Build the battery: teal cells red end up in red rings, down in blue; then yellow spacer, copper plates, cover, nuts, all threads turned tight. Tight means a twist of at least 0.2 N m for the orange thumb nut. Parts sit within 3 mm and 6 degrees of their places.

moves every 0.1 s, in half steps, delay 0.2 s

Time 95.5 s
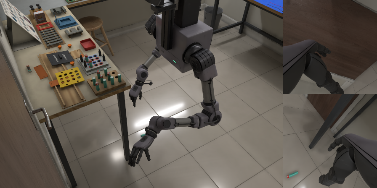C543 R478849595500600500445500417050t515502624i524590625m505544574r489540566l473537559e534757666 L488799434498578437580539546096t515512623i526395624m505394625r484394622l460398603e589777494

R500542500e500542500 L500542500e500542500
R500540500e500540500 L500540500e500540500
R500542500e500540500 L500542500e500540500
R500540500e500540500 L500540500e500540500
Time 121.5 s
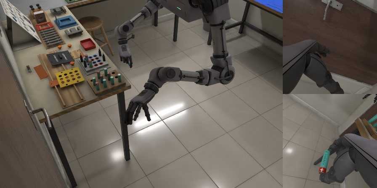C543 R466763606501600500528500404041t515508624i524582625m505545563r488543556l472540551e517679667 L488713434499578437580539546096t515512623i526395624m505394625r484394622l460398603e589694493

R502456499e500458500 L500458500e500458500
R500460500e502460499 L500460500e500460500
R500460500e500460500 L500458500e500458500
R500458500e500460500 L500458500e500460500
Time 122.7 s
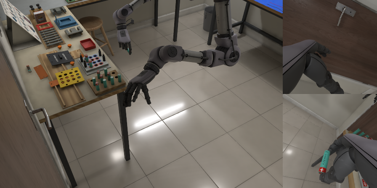C543 R466738606500600500528500404041t515508624i524582625m505545563r488543556l472540551e517654667 L488687434498578437580539546096t515512623i526395624m505394625r484394622l460398603e589670493

R500462500e500460497 L500462500e498460501
R500458500e500458500 L500458500e500458500
R500456500e500458500 L500456500e500458500
R500456500e500458500 L500458500e500458500
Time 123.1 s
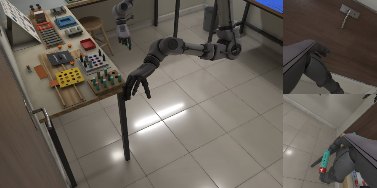C543 R466728606500600500528500404041t515508624i524582625m505545563r488543556l472540551e517643666 L488678434499578437580539546096t515512623i526395624m505394625r484394622l460398603e589658493

R500460500e500460500 L500462500e500460500
R500464500e500462497 L500464500e500460503
R500468500e501464492 L500468500e499460506
R500478500e501474492 L500478500e499468506
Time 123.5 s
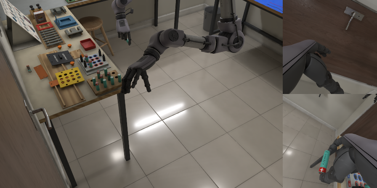C543 R466719606500600500528500404041t515508624i524582625m505545563r488543556l472540551e517634666 L488669434499578437580539546096t515512623i526395624m505394625r484394622l460398603e589649493

R500484500e502484496 L500484500e500480503
R500492500t500512499 L500492500
hold
hold
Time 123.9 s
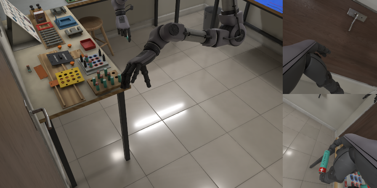C543 R466715606501600500528500404041t515508624i524582625m505545563r488543556l472540551e517630665 L488664434499578437580539546096t515512623i526395624m505394625r484394622l460398603e589645494

hold
B500500501
Rt503512500 B499498507
B497494518
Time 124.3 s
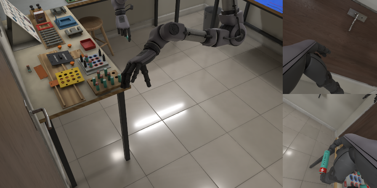C543 R466714606500600500528500404041t513508624i524582625m505545563r488543556l472540551e517630665 L488664434499578437580539546096t515512623i526395624m505394625r484394622l460398603e589645493

B495491531
B494488543
B493485553
B492482562
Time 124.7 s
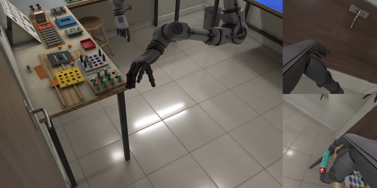C543 R464714604500600500533500405041t515508624i524582625m505545563r488543556l472540551e512630666 L495664434502578437577539550096t515512623i526395624m505394625r484394622l460398603e592645498

B491480567
B491478572
B490478575
B490478577
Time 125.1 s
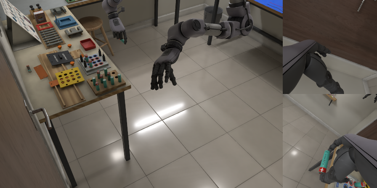C543 R457714595500600500552500414041t515508624i524582625m505545563r488543556l472540551e488630665 L522664435514578439565539565096t515512623i526395624m505394625r484394622l460398603e606644521

B490478577
B491479573
B492481566
B493483558
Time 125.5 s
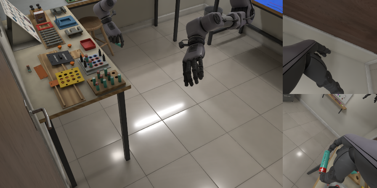C543 R452714585500600500568500427041t515508624i524582625m505545563r488543556l472540551e471630662 L548664442526578443551539577096t515512623i526395624m505394625r484394622l460398603e612644540

B493485550
B494488540
B496492528
B498496515
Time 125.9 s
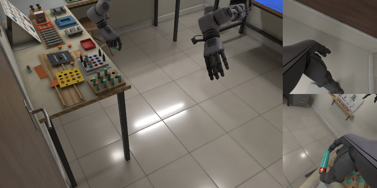C543 R448714575500600500581500441041t515508624i524582625m505545563r488543556l472540551e451630653 L571664454537578450535539585096t515512623i526395624m505394625r484394622l460398603e615644563

hold
L500500500
hold
hold
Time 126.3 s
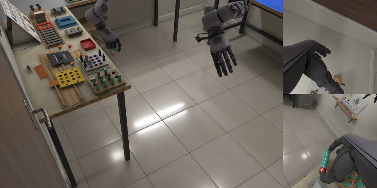C543 R448714573500600500583500445041t515508624i524582625m505545563r488543556l472540551e449630651 L576664456539578451531539587096t515512623i526395624m505394625r484394622l460398603e614645567

hold
R502504496500488500500
R503508490500474500500
R504514482500454500500
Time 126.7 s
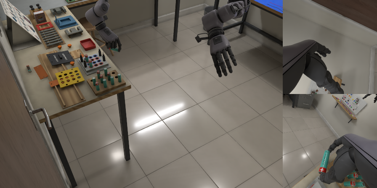C543 R448715573500600500585500447041t515508624i524582625m505545563r488543556l472540551e449631651 L575664456539578451531539587096t515512623i526395624m505394625r484394622l460398603e614645566

R505520479500438500500
R505524474499428498500
R507528472500426500500
R507534472500426500500
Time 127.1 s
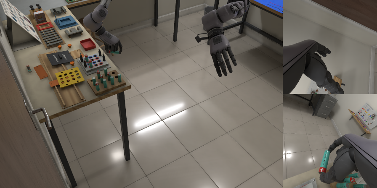C543 R449719569501600500599499487041t515508624i524582625m505545563r488543556l472540551e454640636 L576664456539578451531539587096t515512623i526395624m505394625r484394622l460398603e614645567

R508540477502432499500
R505548484503452500500
R503552490503472500500
R502544499501488502500
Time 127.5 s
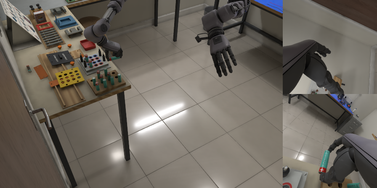C543 R450726564502600500595498531041t515508624i524582625m505545563r488543556l472540551e462647619 L576664456539578451531539587096t515512623i526395624m505394625r484394622l460398603e614645567

R500532500
R500518500
hold
R500500500500500500500
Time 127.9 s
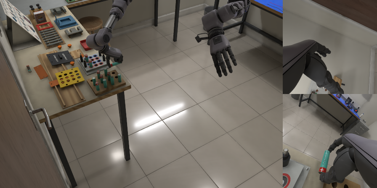C543 R450735563501600501592499539041t515508624i524582625m505545563r488543556l472540551e466649608 L576664456539578451531539587096t515512623i526395624m505394625r484394622l460398603e614645566

hold
R500500500
R500508500
R500518500498500501500
R502522499
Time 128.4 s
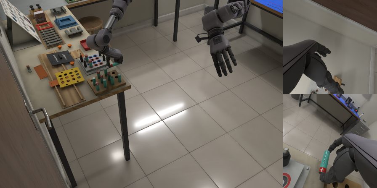C543 R450736563501600501592499539041t515508624i524582625m505545563r488543556l472540551e466649608 L576664456539578451531539587096t515512623i526395624m505394625r484394622l460398603e614645566

R502522499500500503500
R500518500
R500512503
hold
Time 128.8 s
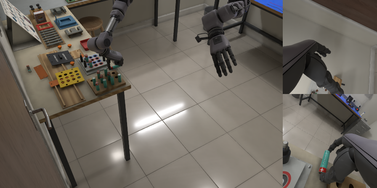C543 R451740563500600500592500539041t515508624i524582625m505545563r488543556l472540551e466649606 L576664456539578451531539587096t515512623i526395624m505394625r484394622l460398603e614645566

hold
hold
Rt501509500i499491500
Rt501503500i500497500
Rt500499500i500501500
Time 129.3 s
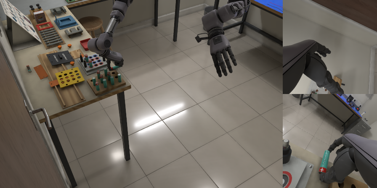C543 R451741563500600500592500539041t515508624i524582625m505545563r488543556l472540551e466649605 L576664456539578451531539587096t515512623i526395624m505394625r484394622l460398603e614645566

hold
Rt500499500i500501500
Rt500499500
Rt500497500i500503500
hold
